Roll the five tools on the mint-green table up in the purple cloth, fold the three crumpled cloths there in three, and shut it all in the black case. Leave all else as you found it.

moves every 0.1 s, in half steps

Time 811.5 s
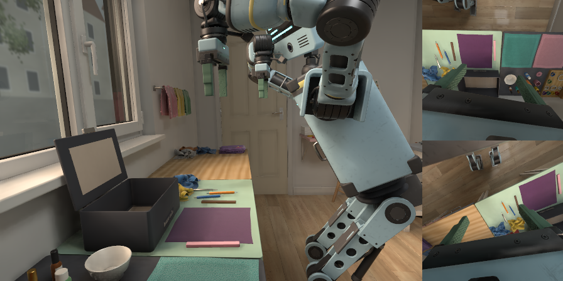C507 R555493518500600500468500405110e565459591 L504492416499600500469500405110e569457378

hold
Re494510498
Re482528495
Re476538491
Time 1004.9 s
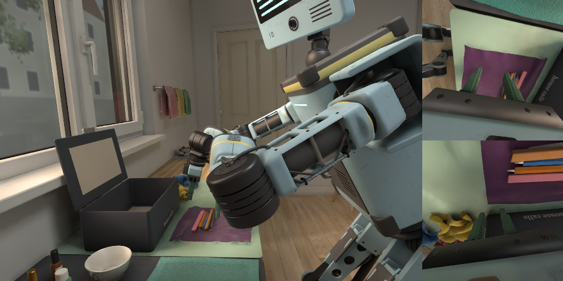C507 R474583480473596503501504400032e535536540 L507583428486599501403486518047e512533350

R504498498508466498500 L484498493498516502500
R504496496508464498500 L484498495498516502500
R502496498508464498500 L484498495496516502496
R502496498508464498500 L484498495496516502500
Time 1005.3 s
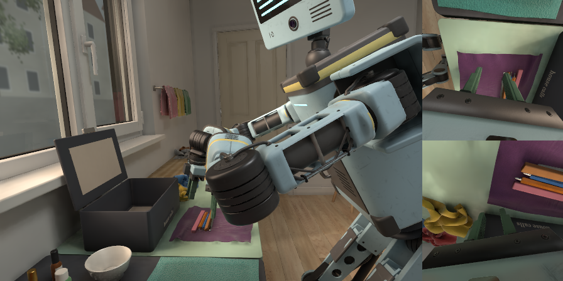C507 R475582479474597502530510405032e535534541 L503582426484599501406484531046e512531348

R502498498510466498500 L484498495498516500495
R502498498510466498500e492482502 L484498495498516500500
R502498496508464498500 L484498497498516502500
R502498498508464498500 L484500497498516502500
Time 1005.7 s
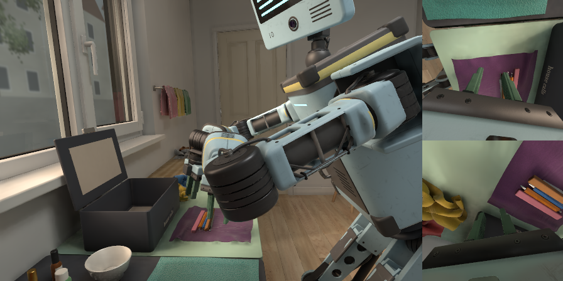C507 R475582479475597502551515415032e533531541 L500582425484599501410484541041e511529347

R504498498508464496500 L482500497498516502497
R502498498508464496500 L482500497498516502500
R500498498508464498500 L484498497496516502500e494482498
R502498498508466498500 L484498497496516502500e494484498
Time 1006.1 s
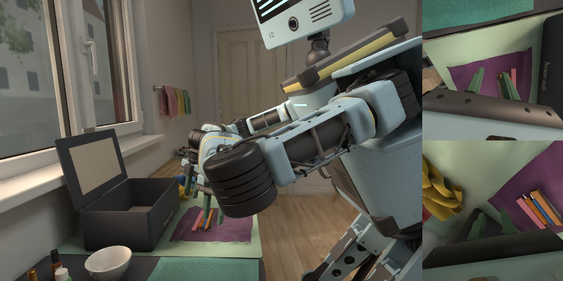C507 R476581478477597501575518436032e532529541 L496582425482598501417484553038e511527347

R502500498510466498500 L482500499498516502497
R502500498510464498500 L482502499498516502500
R500498498508464498500 L482498499498514502500
R502500500508464498500 L484498501498516502500
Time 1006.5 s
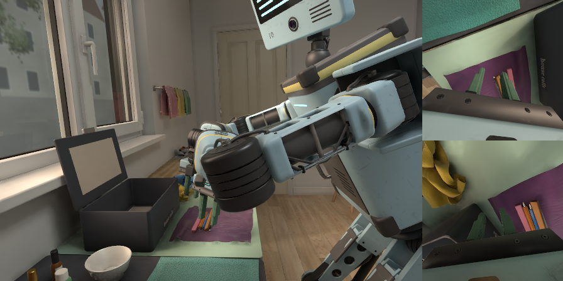C507 R476581478478598502589521459032e531527541 L492582424481598502424484562035e510525346

R502502500508464498500 L484500501498516502497
R500500498508464498500 L484502501496516502500
R500500498508466498500e494484496 L482500501496516502500
R500500498508466498500 L482500503496518500500
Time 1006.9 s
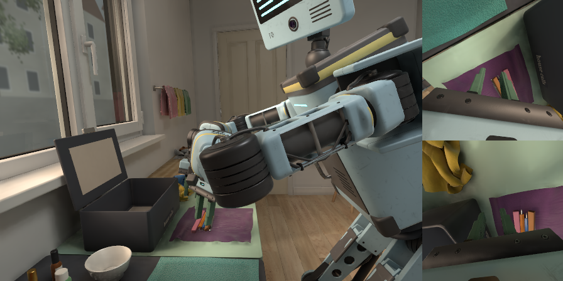C507 R476581478479598502597521485032e530525541 L489582425480598502432484572032e510524347

R500500498508464500500 L482500503496518500500
R500502500508464500500 L482502503498518500500
R500500500508464500500 L480500503498518502500
R500502498508464500500 L480502503496520502500
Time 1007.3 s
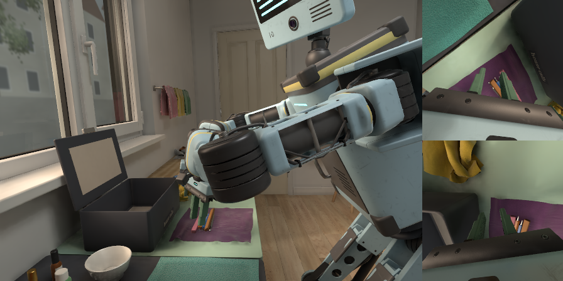C507 R476581477479598502597520513032e530523541 L484582425479598502443486581032e509522348

R500502498508464500500 L480502505496520502500
R498504498508464500500 L478504503496518500500
R498504498508464500500 L478504503496518500500
R498504498508466498500 L478504503496520500500
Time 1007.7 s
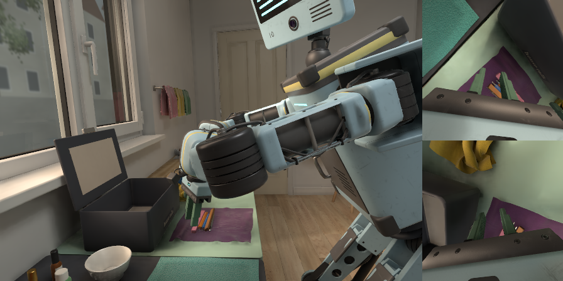C507 R476582477479598503590518540032e529522540 L480583426479598502455489589032e508521349

R498504500508466498500 L478504505496520502500
R498504500508464500500 L480504505496520502500
R500504498506464500500 L480504505496518500500
R500506498506464500500 L480506505496518500500
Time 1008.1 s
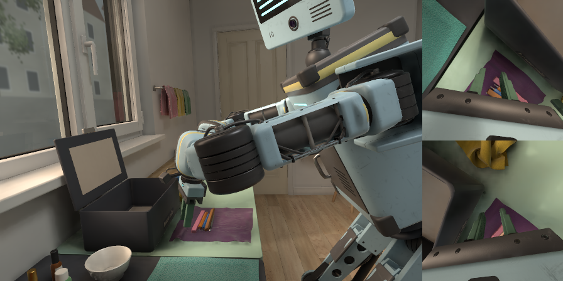C507 R476583477479598503578515560032e529520540 L476583427479598502467491594032e507520351

R498508500508464500500e496488498 L480506503496520502500
R498506500508464500500 L480506503496520502500
R498504498508464500500 L482506503496518500500
R498508500508464500500 L482508503496518500500
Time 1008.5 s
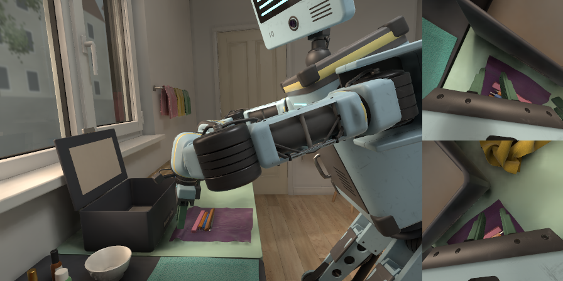C507 R475584477478598503559511580032e528518540 L472585427478598502481494598032e506520353

R498510500508464500500 L484508505496520502500
R498510500508466500500 L486508503496520502500
R498508500508466500500 L486508503496518500500
R496508500506466500500 L486510503496518500500
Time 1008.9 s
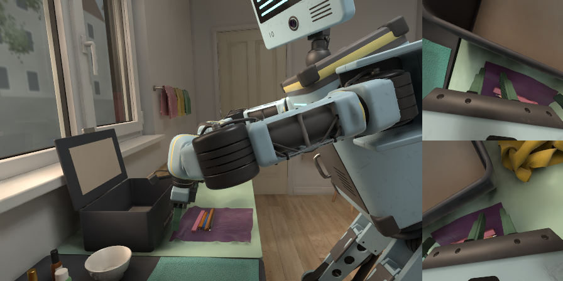C507 R475586477478597503533505594032e528518539 L468587428478598502497497600032e506520355

R496510500506468500500 L490512502498518500500
R496516500504480500500 L492516500498514500500
R496520500502492500500 L492520500498510500500
R496522500 L494522502498508502500
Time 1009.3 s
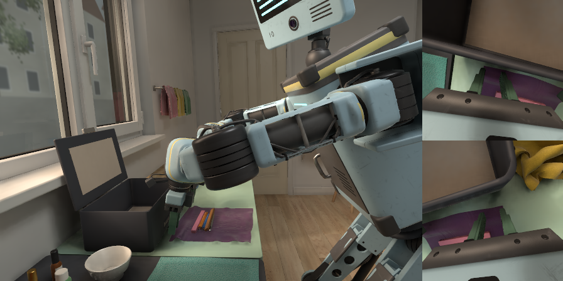C507 R474589477478597503518501598032e527519538 L466590428478598502508499600032e506521357

R494522500500498500500 L496522500498506502500
R496518500 L496518498500504500500
R498512500 L498512500500504500500
hold
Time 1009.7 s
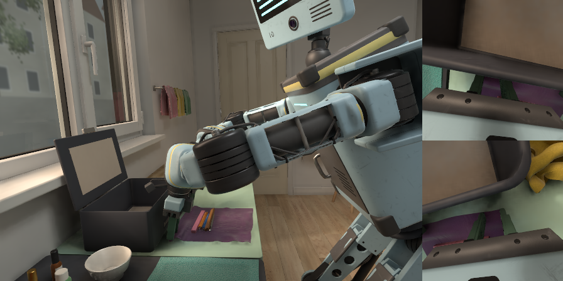C507 R473593477478597502517501599032e527521537 L465594428478597503512500599032e506523357

R500502500
L500500500
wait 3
R500502500 L500502500
R498504500 L498504500
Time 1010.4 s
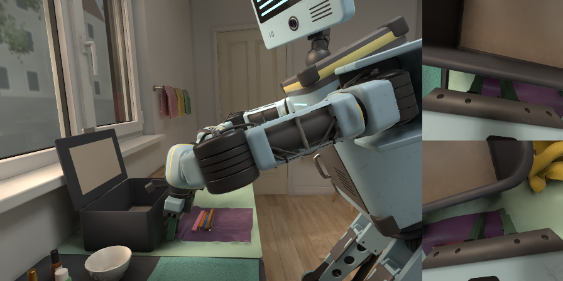C507 R473593477478597502517501599032e527521537 L465594429478597502512500599032e506523357

R498506500 L498506500
R498506500 L498508500
R500508500 L500508500
hold
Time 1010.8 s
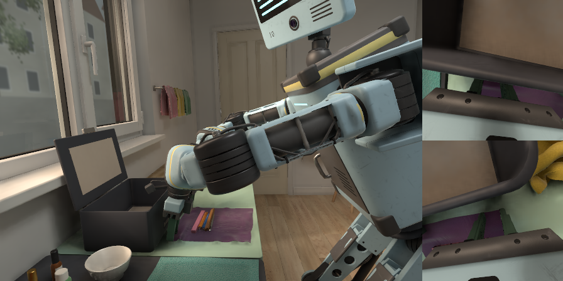C507 R473594477478597502517501599032e527521537 L465595429478597503512500599032e506523358

hold
R500508500500500498493 L500508500500500498493
R498508498 L500508502
R498508496500500500490 L500508504500500500494
